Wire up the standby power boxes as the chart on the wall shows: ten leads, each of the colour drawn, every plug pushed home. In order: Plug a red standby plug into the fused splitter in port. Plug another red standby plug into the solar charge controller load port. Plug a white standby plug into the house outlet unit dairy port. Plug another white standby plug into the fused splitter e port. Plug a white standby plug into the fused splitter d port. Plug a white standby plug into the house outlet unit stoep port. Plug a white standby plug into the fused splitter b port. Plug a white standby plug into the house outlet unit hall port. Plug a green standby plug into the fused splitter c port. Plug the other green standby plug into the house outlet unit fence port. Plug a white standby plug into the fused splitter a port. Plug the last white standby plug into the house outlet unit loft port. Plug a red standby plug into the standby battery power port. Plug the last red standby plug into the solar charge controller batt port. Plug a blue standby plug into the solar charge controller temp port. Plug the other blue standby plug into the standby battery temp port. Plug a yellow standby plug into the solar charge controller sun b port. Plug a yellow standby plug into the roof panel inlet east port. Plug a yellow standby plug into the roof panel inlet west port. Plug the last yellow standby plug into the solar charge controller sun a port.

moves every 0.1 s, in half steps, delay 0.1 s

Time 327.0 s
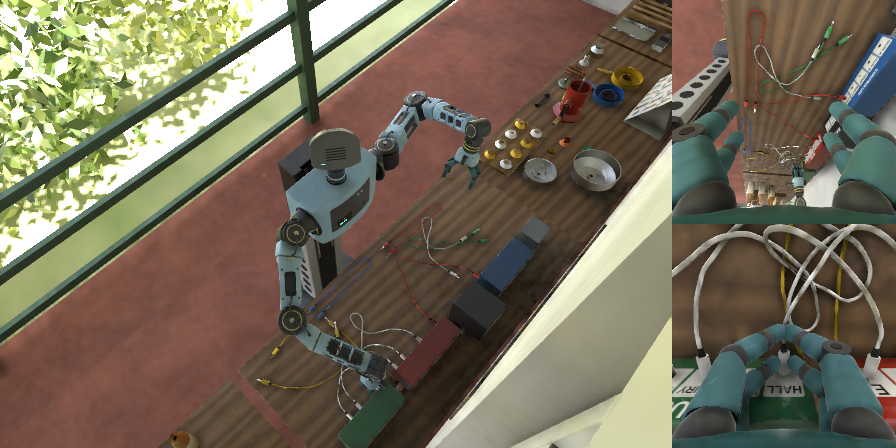C558 R510932357496600504569500572000t519495631i519506632m481510631r481490631e446856388 L599860528484596478582501443088t518553631i519448631m481448631r481552631e563832596

hold
Rt499519489i500470481m500473485
Rt499512493i500478487m500480490r500519490
R499500498t500499497i500496495m500494496r500506497
Rt500490499i500508498m500504499r500496500
R497504502495502496500t500489500i500510499m500506500r500495500
R493508507492504491500i500511500r500495500
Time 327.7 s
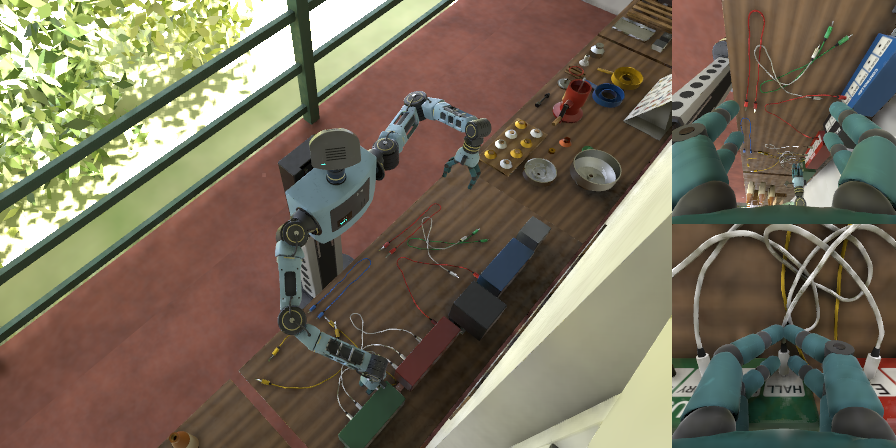C558 R510932357496600504569500572000t519493630i519507631m481511631r481488631e446856388 L599860528484596478582501443088t518553631i519448631m481448631r481552631e563832596

R489506509492502491500t500497501i500505501
Rm500501500r500499500
R495500503
hold
hold
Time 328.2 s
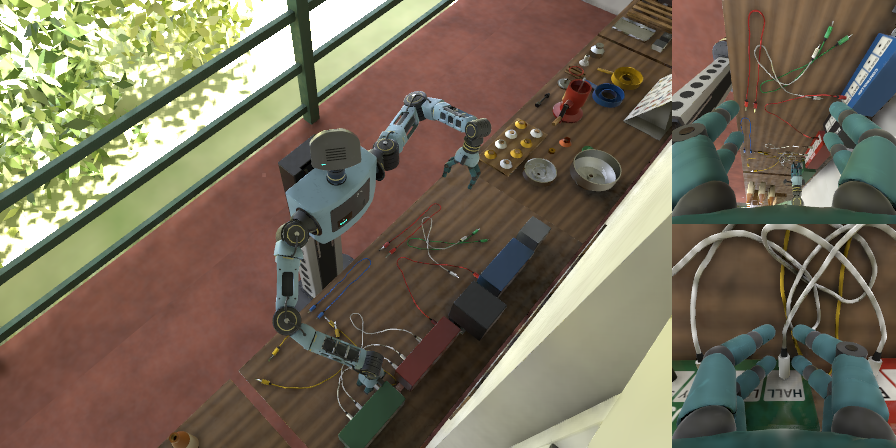C558 R509933358500600500570500571016t519484631i519516631m481516631r481483631e442856388 L599859527484596478582501443088t518553631i519448631m481448631r481552631e563832596

hold
Rt500506500i500494500m500496501r500504501
hold
Rt500506500i500494500m500495500r500505500
Rt500506500i500494500m500494500r500506500
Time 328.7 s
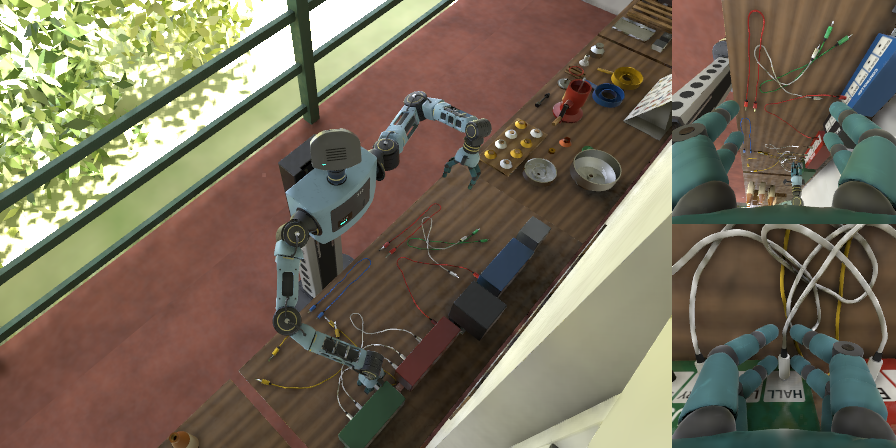C558 R509933358500600500570500571008t519488631i519513631m481514631r481486631e442856388 L599860527484596478582501443088t518553631i519448631m481448631r481552631e563832596

Rt500506500i500494500m500499500r500501500
Rt500506499i500494499m500499499r500501499
Rt500508499i500492499
Rt500507497i500491496m500491497r500509497
Rt500515492i500477488m500477490r500522490
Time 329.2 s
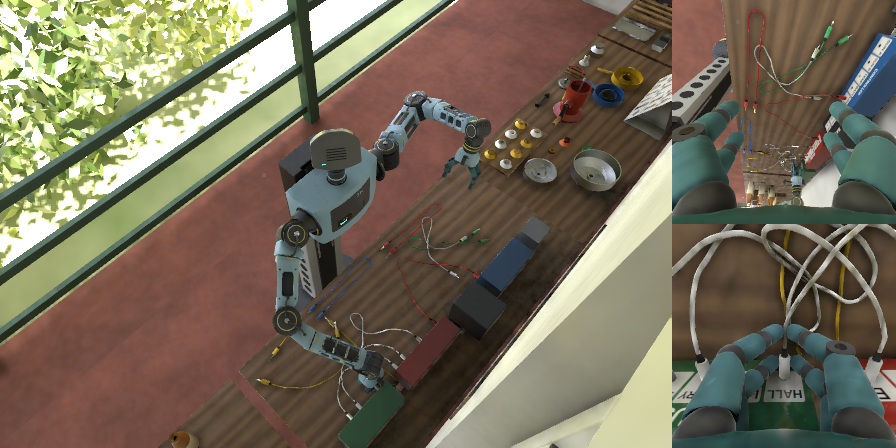C558 R509933358500600500570500571001t519493633i519510633m481514632r481487631e442856388 L599860527484596478582501443088t518553631i519448631m481448631r481552631e563832596

Rt500523485i500466477m500466480r500532481
Rt500526484i500464475m500464477r500535478
hold
Rt500523486
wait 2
R502498496
R506498494
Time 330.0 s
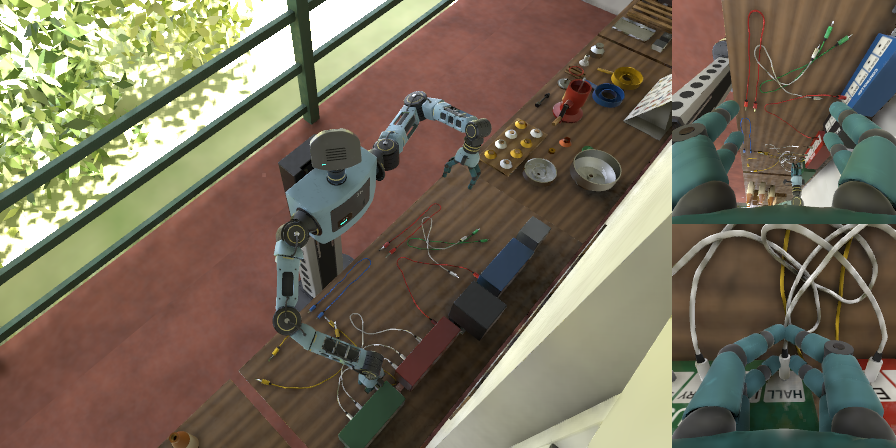C558 R509933358500600500570500571000t519495631i519506631m481511632r481490631e442856388 L599860527484596478582501443088t518553631i519448631m481448631r481552631e563832596

R511498491
R513498487
R514500486
R514500486
hold
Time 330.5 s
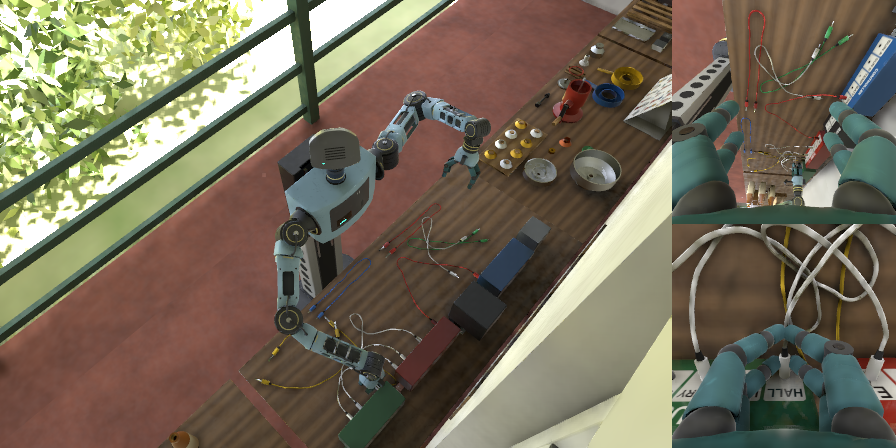C558 R509933357500600500570500571000t519495631i519506631m481512632r481490631e444857388 L599859528484596478582500443088t518553631i519448631m481448631r481552631e563832596

hold
hold
hold
hold
R504498495t499518489i500473482m500470482r500529483 L511520491500496500500t500487500i500512500m500512500r500487500
R500498500t499493500i500499498m500495497r500503498 L520542484502488499500
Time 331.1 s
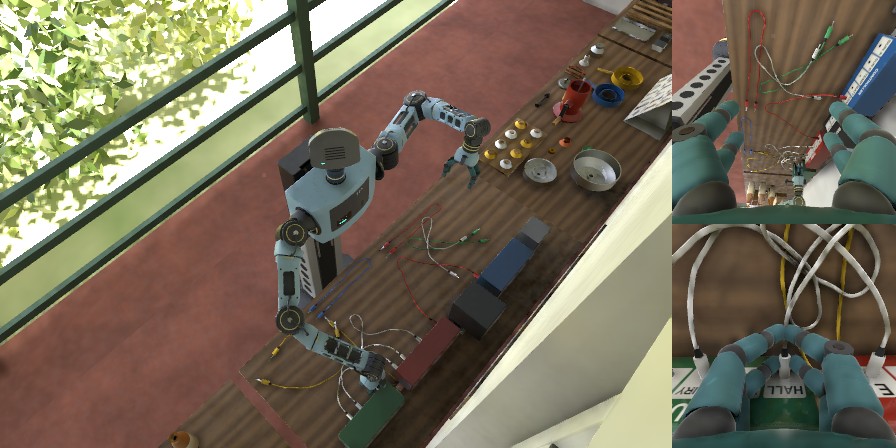C558 R510933356500600500570500571000t519495631i519506631m481511631r481490631e445857388 L599859528484596478582500443088t518553631i519448631m481448631r481552631e563832596

Rt499467502i500533502m500528501r500470502 L533570473506468498500t500487500i500512500m500511500r500487500
R500496500t500455501i500541502m500540500r500459500 L539588469508444497500t500487500i500512500m500511500r500487500
R497488502t500463498i500543498m500540498r500460498 L540596466511420495500t500488500i500512500m500512500r500487500
R491472508t500481497i500524497m500522497r500478497 L538596470513404494500t500488500i500512500m500512500r500488500
R479452519i500511498m500508499r500492499 L536592471516394494500t500488500i500512500m500512500r500488500
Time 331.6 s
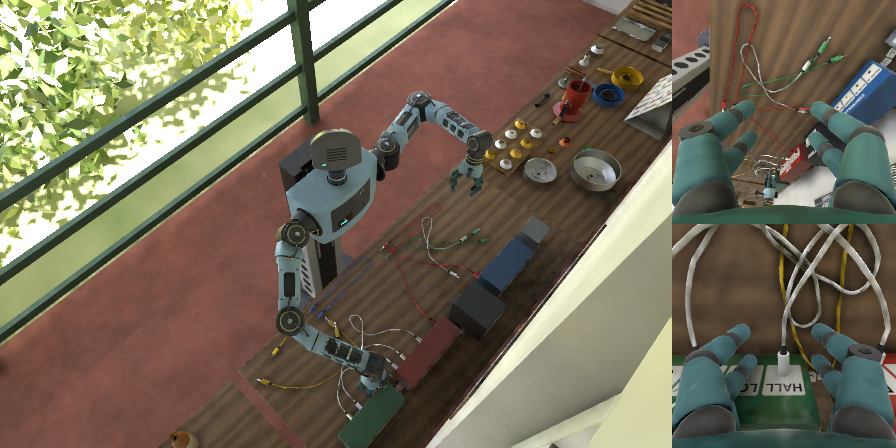C558 R511932356500600500570500571071t519454632i519541633m481544633r481456633e444856388 L606873523490597479594502467049t518531631i519466631m481465631r481533631e565831595

R465436533t500499500e448468494 L536592468515390497500t500495500i500511500m500512500r500490500
R442424546499492498500i500501500e417454498 L538592467514390500500t500495500i500505500m500506500r500495500
R421418555499480498500 L538592467516390502500i500504500m500505500r500496500
R407406555497456495500 L538592467515388504500t500494499i500508498m500508498r500493498
R405396549494434492500 L538592467514388507500t501500500i500501500m500502500r500499500
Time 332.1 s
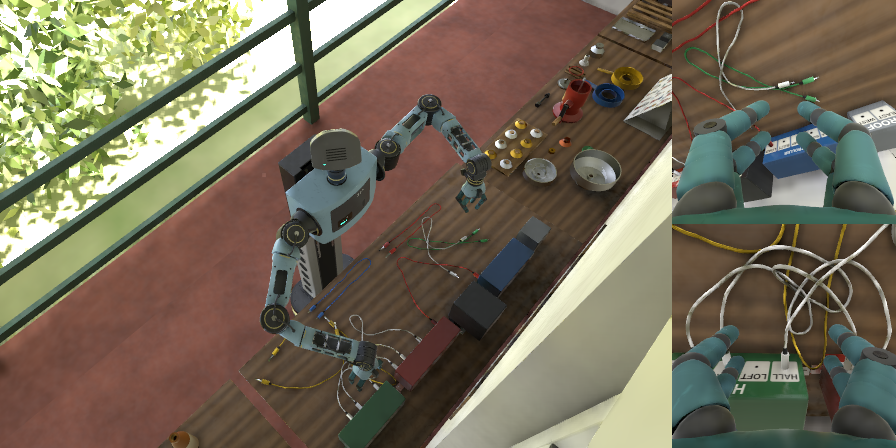C558 R503920363501600498567500574088t519448631i519552631m481552631r481448631e431849387 L614892516503599489592502540026t518520631i519478631m481478631r481521631e573831588

R405386542494418487500 L541592468511388509500t500501500i500501500
R406384536496408486500 L543594467509388511500i500498501r500502501
R407382534499404484500 L544602465508390512500m500499500
R409382533502402484500 L544608465506396513500e550532416
R409380533503402483500 L540606470504418509500
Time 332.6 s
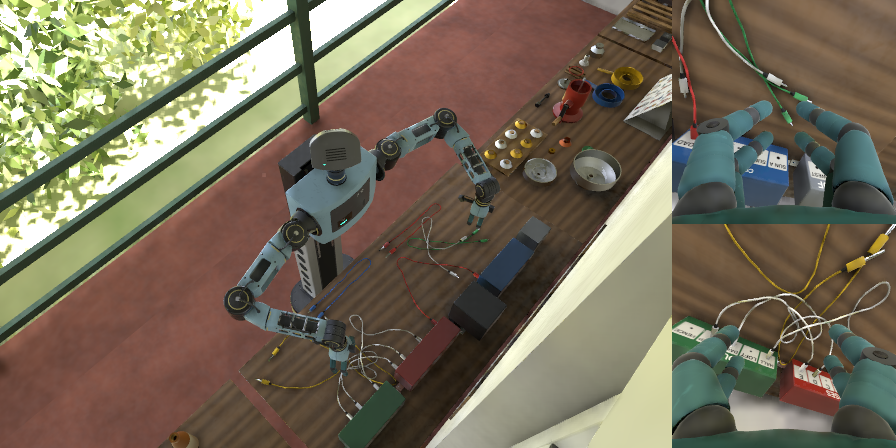C558 R484898371512599497520501598088t519448631i519552631m481552632r481448632e405835396 L623912510499600499537501593023t518520631i519481631m481480631r481520631e586836574

R410380531503404483500 L537594475501444504500
R411380533506410484500 L525574483500470500500
R411382533507418486500 L517554489
R421394529508440490500e466492549 L508532494
R432412524506462494500 L503516498
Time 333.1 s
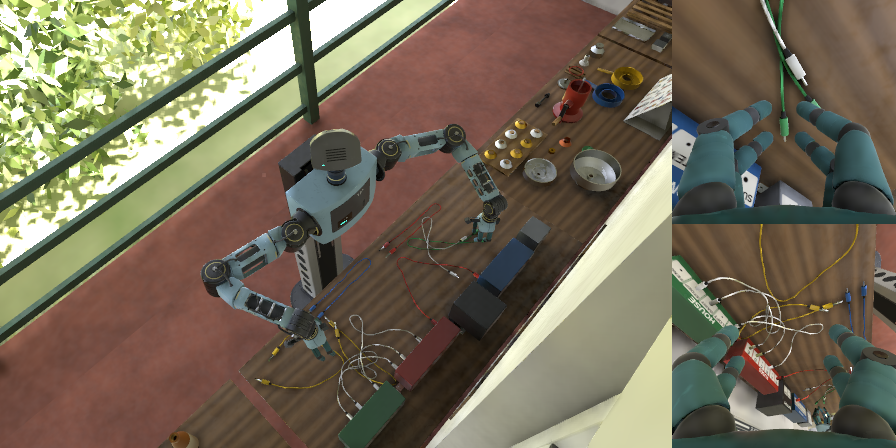C558 R467874377521597509457501590088t519448631i519552631m481552632r481448632e390824413 L629930505494600500499500600023t518520631i519480631m481480631r481520631e592842561

R450434519505480497500
R464454515
R480472509
hold
hold
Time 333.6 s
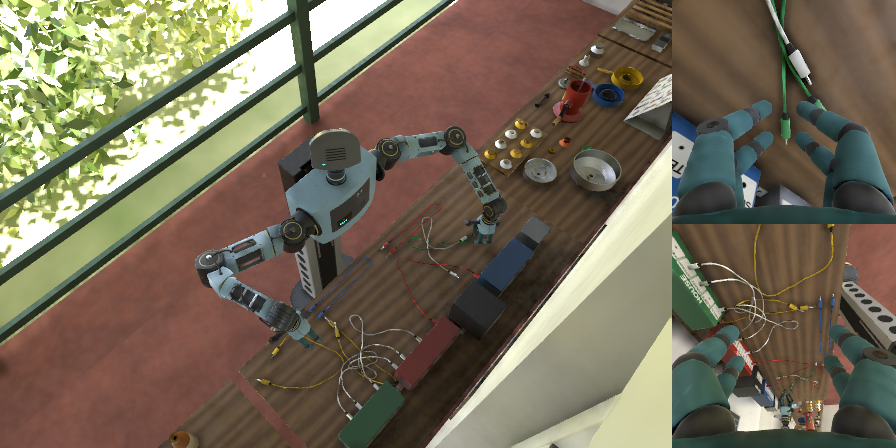C558 R457860381522596515442500582088t519448631i519552631m481552632r481448632e386824419 L630932504495600500498500600023t518520631i519480631m481480631r481520631e592843560

hold
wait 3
L501500502
hold
hold
hold
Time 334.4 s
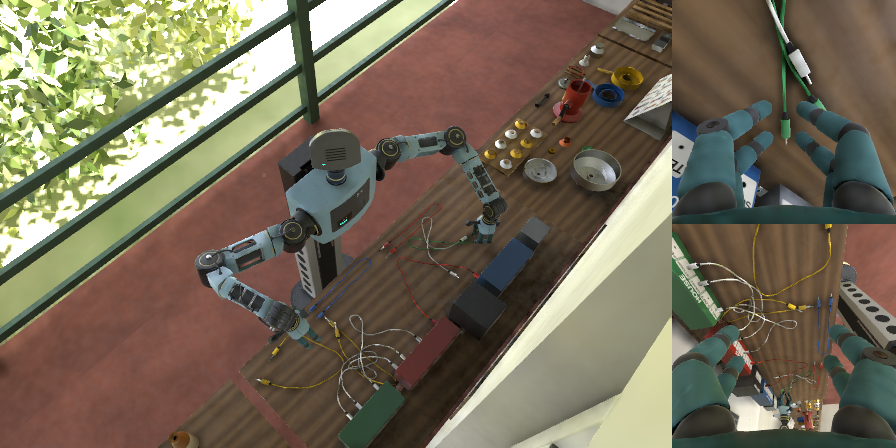C558 R456860381522596516442500582088t519448631i519552631m481552632r481448632e386824419 L630932504495600500498500600023t518520631i519480631m481480631r481520631e592843560

L499508503500498500500
L499516503500496500500
L499528503500492500500
L499532503500492500500
L499532503500492500500
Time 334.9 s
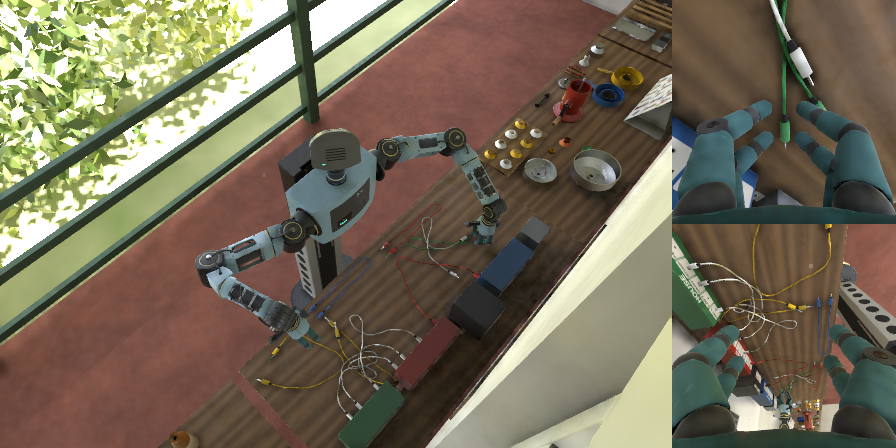C558 R456860381522596516442500582088t519448631i519552631m481552632r481448632e386824419 L630935504495600500495500600023t518520631i519480631m481480631r481520631e592844559

L499528503
L499520503
L498514501
hold
hold
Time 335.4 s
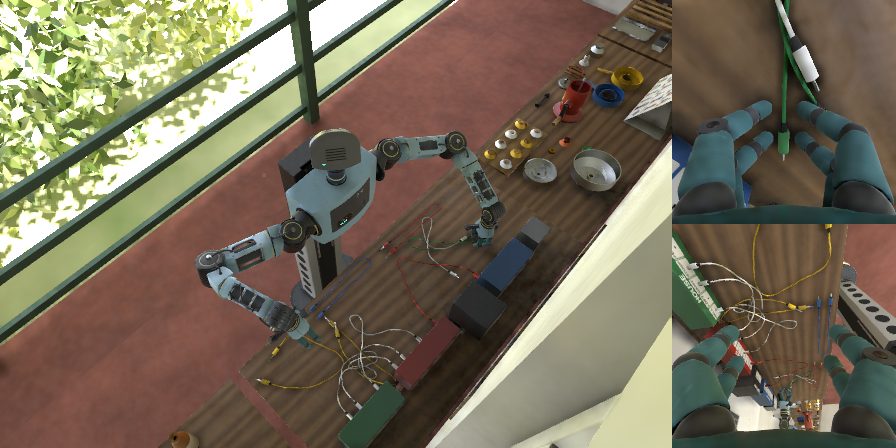C558 R456860381522596516442500582088t519448631i519552631m481552632r481448632e386824419 L630940504495600500493500600023t518520631i519480631m481481631r481520631e593846557

hold
Lt500496500i500506500m500505500r500495500
hold
Lt500496500i500506499r500495500
Lt500496500i500506499m500505500r500495500
L499502503t500496500i500505500m500505500r500495500
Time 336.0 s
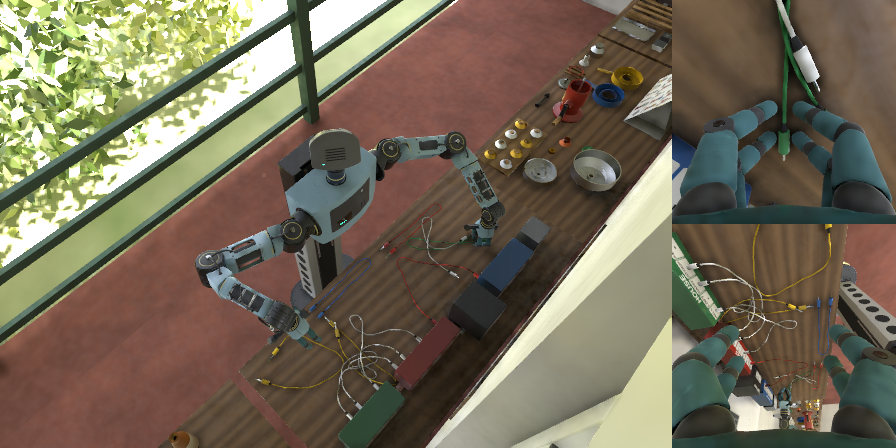C558 R456860381522596516442500582088t519448631i519552631m481552632r481448632e386824419 L630940504495600500493500600014t518516631i519485631m481484631r481517631e593846557

Lt500496500i500504500m500505500r500495500
Lt500496500i500504500m500505500r500495500
Lt500496500i500505500m500500499r500499500
Lt500496500m500500499
Lt500496500i500504500
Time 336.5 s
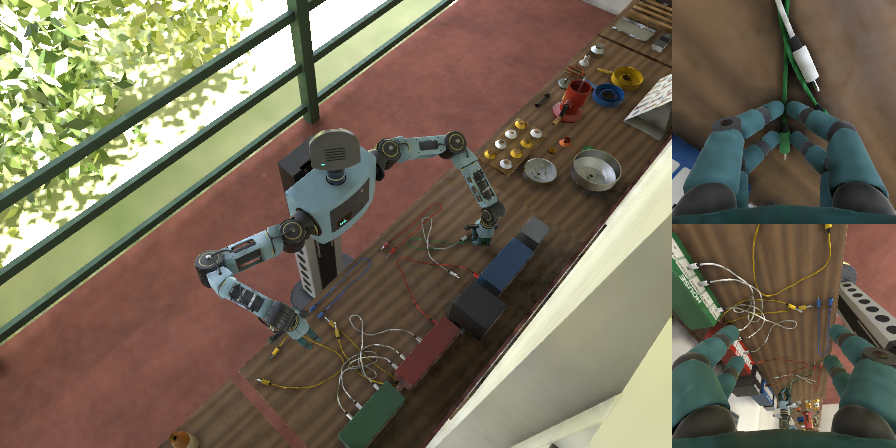C558 R456860381522596516442500582088t519448631i519552631m481552632r481448632e386824419 L630940505495600500493500600000t518509631i519493631m481488631r481514632e593846557

Lt500496500i500505500
Lt500495500i500506500m500499500
Lt500494500
Lt500493499
Lt500491495i500514493m500510496r500489496
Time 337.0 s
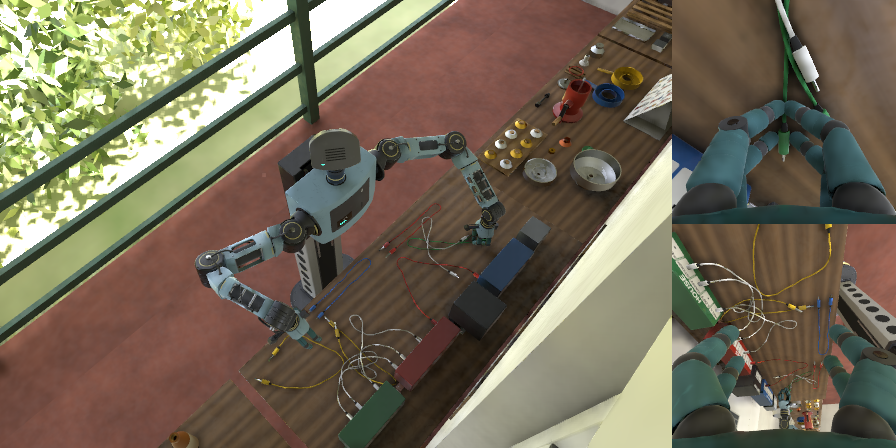C558 R456860381522596516442500582088t519448631i519552631m481552632r481448632e386824419 L630940505495600500493500600000t518507633i519494633m481487631r481514631e593846557

Lt500484491i500524486m500521491r500479490
Lt500479488i500532480m500528486r500472485
Li500531480
hold
hold
